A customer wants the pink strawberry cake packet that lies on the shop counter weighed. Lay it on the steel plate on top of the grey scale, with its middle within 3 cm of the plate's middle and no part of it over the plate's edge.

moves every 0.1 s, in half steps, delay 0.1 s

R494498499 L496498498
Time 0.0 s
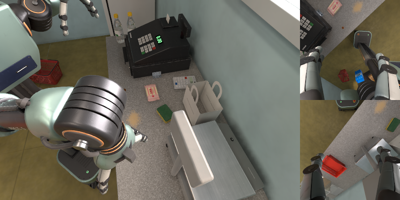C556 R481602274500600500555500583126t500425646i512574647m488574647e404558287 L431582398500600500445500417126t500575645i512426647m488426647e421552471

hold
L505498494498502499500
L518500486494506499500
L533502478492510498500
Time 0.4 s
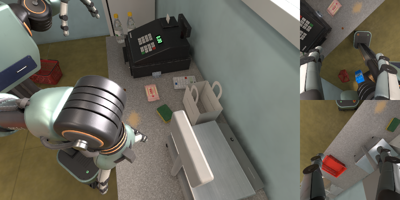C556 R481602274500600500555500583126t500425646i512574647m488574647e404558287 L433582397500600498443499418126t500575645i512426647m488426647e423552471

R496500500 L549506470488512497500
L564508464484514497500
L573516457482516496500e553540481
L586526454480516495500e542532482
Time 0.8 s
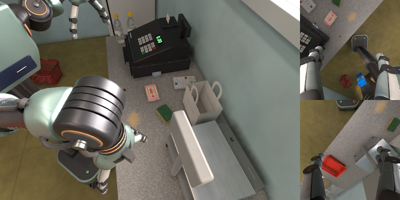C556 R481602274500600500555500583126t500425646i512574647m488574647e404558287 L447584389501599488435491424126t500575645i512426647m488426647e432558467

L596536452481514493500e541544479
L604550454479514492500e549562477
L608566463483512490500
L612588469485510489500
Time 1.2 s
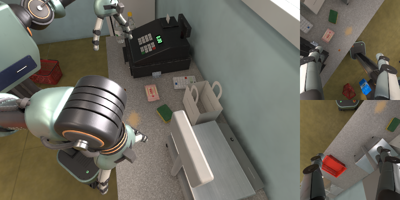C556 R481602274500600500555500583126t500425646i512574647m488574647e404558287 L469595380503597474427484433126t500575645i512426647m488426647e441570463

L609606481489508490500e523590480
L602624495494506490500e513594482
L589638509499504488500e501592483
L569646522503502488500e490586489
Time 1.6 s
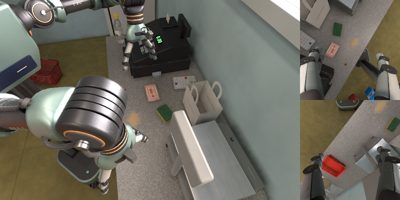C556 R482602274500600500555500583126t500425646i512574647m488574647e404558287 L492621378506595469423485438126t500575645i512426647m488426647e444588459

L552652536509502491500
L534654545512504493500
L518644551514504493500
L504626553515504496500
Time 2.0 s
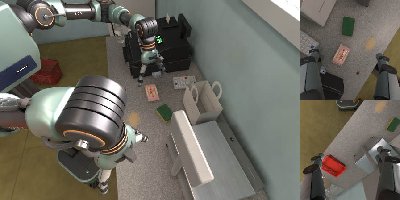C556 R481602274500600500555500583126t500425646i512574647m488574647e404558287 L501653386510597476421493439126t500575645i512426647m488426647e439604457

L494612550515504496500
L488588543512504497500
L486566535512504499500
L490538522
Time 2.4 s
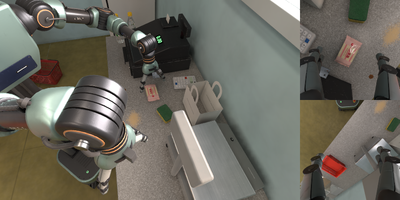C556 R481602274500600500555500583126t500425646i512574647m488574647e404558287 L500674396510598484419499441126t500575645i512426647m488426647e433612457

L493518510
L496502503
hold
hold
hold
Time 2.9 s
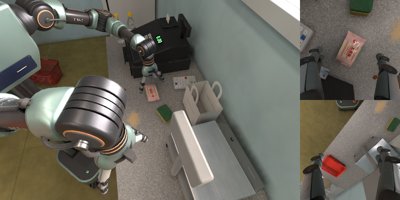C556 R481602274500600500555500583126t500425646i512574647m488574647e404558287 L499676397510598486419500442126t500575645i512426647m488426647e432613457

hold
L496496500
L494494499
L494494499
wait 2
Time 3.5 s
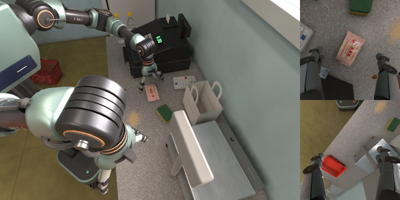C556 R481602274500600500555500583126t500425646i512574647m488574647e404558287 L499676397510598486419500442126t500575645i512426647m488426647e432612458

L495506502499500497500t500493500i500507500m500507500
L494516504495502496500t500491501i500505501m500505501
L494524504489502490500t500496501
L494526504484500486500t500500499i500502500m500502500
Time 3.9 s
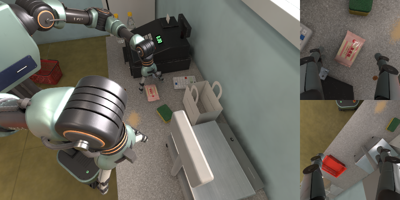C556 R481602274500600500555500583126t500425646i512574647m488574647e404558287 L498678397512598484419500442121t500570646i512431647m488431647e431611459

L492526503482500483500t500498499i500503499m500503499
L492528503482500483500t500498499
L495532502484500483500t500496499i500503499m500503499
L496534503486500487500t500497500i500503500m500503500
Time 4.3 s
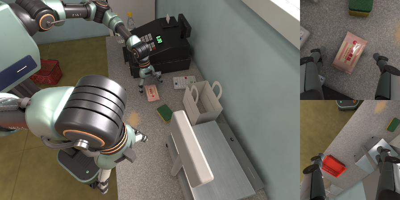C556 R481602274500600500555500583126t500425646i512574647m488574647e404558287 L498685398524593471419503442116t500567645i512434647m488434647e428602465

L496534500t500498501i500503501m500503501
L496530500497500496500t500499500i500502500m500502500
L496516498t500499501i500502501m500502501
Lt500495501i500505501m500505501
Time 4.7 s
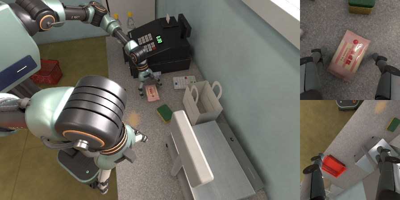C556 R481602274500600500555500583126t500425646i512574647m488574647e404558287 L498692398528590466419504442110t500564646i512437647m488437647e424610464

Lt500499500i500501500m500501500
Lt500496500i500503500m500503500
Lt500499499i500501499m500501499
Lt500490499i500510499m500510499
Lt500490499i500510499m500510499
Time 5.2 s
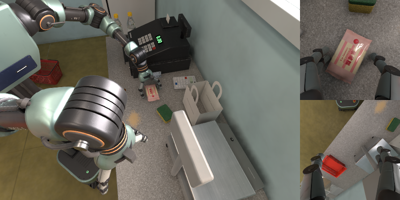C556 R481602274500600500555500583126t500425646i512574647m488574647e404558287 L498693398528590467419504442099t500559646i512442647m488442647e424610464

Lt500491500i500511500m500511500
Lt500494500i500512500m500512500
Lt500495500i500512500m500512500
Lt500495500i500512500m500512500
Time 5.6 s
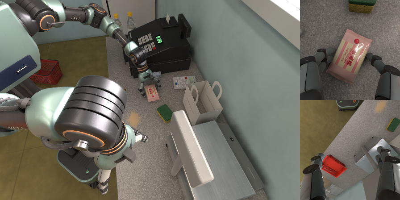C556 R481602274500600500555500583126t500425646i512574647m488574647e404558287 L498693398528590467419504442078t500550646i512455647m488454647e424610464

Lt500493500i500505500m500505500
Lt500492500i500504500m500505500
Lt500491500
Lt500499500i500503500
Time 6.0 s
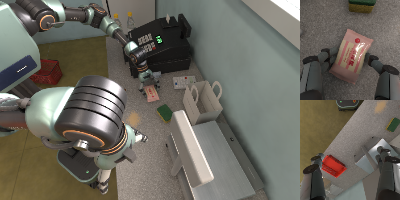C556 R481602274500600500555500583126t500425646i512574647m488574647e404558287 L498693398528590467419504442064t500543646i512463647m488461647e424610464

Lt500497500i500506500m500507500
Lt500496499i500507499m500508499
hold
Lt500495499i500505499m500507499
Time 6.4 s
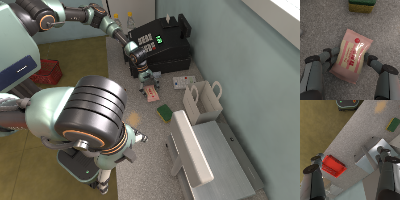C556 R481602274500600500555500583126t500425646i512574647m488574647e404558287 L498693398528590467419504442058t500541645i512468646m488465646e424610464

Lt500495500i500504500m500506500
Lt500495500i500504500m500506500
hold
L497496501
L497486501t500497500
L498472499t500498500i500501500
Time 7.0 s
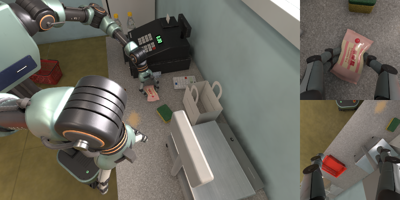C556 R481602274500600500555500583126t500425646i512574647m488574647e404558287 L498692398528590467419504442053t500539645i512471646m488467647e424608464

L503458488m500503500
L510450478t500499500
L522446462
L528446451i500499501m500503500
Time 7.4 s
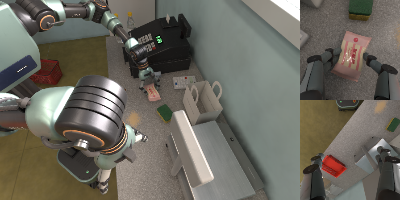C556 R481602274500600500555500583126t500425646i512574647m488574647e404558287 L500684395528590467419504442053t500540645i512472646m488467647e429604464

L516466466
L504484486
L498496499
Lm500503499
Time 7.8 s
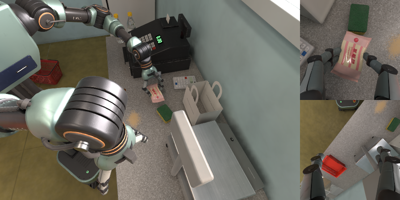C556 R481602274500600500555500583126t500425646i512574647m488574647e404558287 L504678389528590467419504442055t500541645i512471647m488467647e429610461

Lt500499500
hold
hold
hold
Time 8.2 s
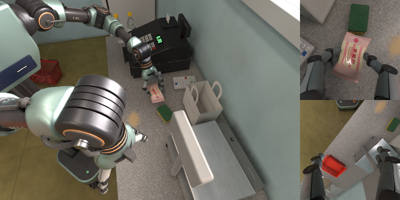C556 R481602274500600500555500583126t500425646i512574647m488574647e404558287 L504678389528590467419504442055t500541646i512471647m488467647e429610461

L497498501
hold
hold
hold
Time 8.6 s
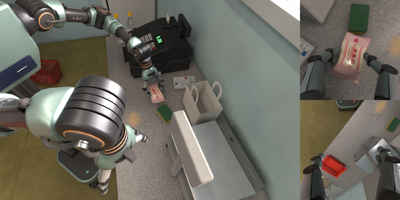C556 R481602274500600500555500583126t500425646i512574647m488574647e404558287 L504679389528590467419504442055t500541646i512471647m488467647e429610461

hold
hold
hold
hold
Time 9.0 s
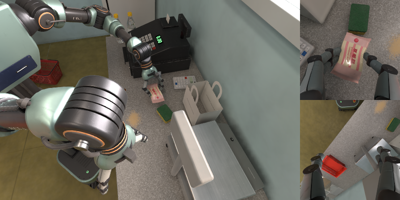C556 R481602274500600500555500583126t500425646i512574647m488574647e404558287 L504679389528590467419504442055t500541646i512471647m488467647e429610461

hold
hold
L504482486498502499500
L514464471496502498500
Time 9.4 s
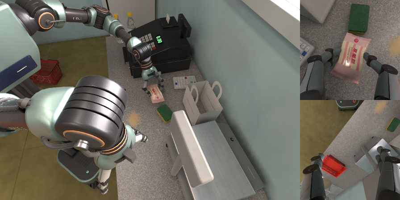C556 R481602274500600500555500583126t500425646i512574647m488574647e404558287 L504678388528590466418504442055t500541646i512471647m488467647e429611460

L521446455497502496500
L526438446495502496500
L529430439494502495500
L533422436494502495500
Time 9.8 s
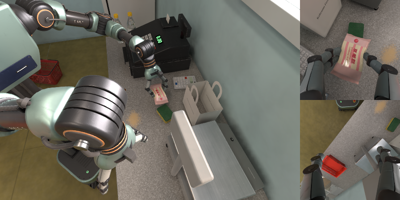C556 R481602274500600500555500583126t500425646i512574647m488574647e404558287 L510666377530588463418504443055t500541646i512471647m488467647e433619452

L532420433494504495500
L532420433494504493500
L532420431494502493500
L532422431494502495500
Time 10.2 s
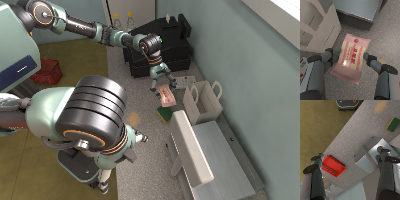C556 R481602274500600500555500583126t500425646i512574647m488574647e404558287 L518649363532585458417505445055t500541646i512471647m488467647e441627435

L534426428494502495500
L537430427494502493500
L542438425494502495500
L547444423492502494500
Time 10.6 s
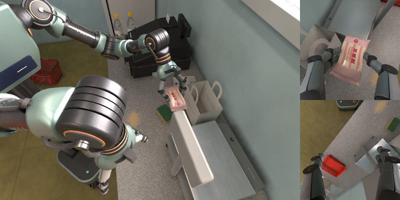C556 R481602274500600500555500583126t500425646i512574647m488574647e404558287 L526636350534582454416505446055t500541646i512471647m488467647e447628418

L550454422492502494500
L553460421494502495500
L556462418494502495500
L554464417494502495500
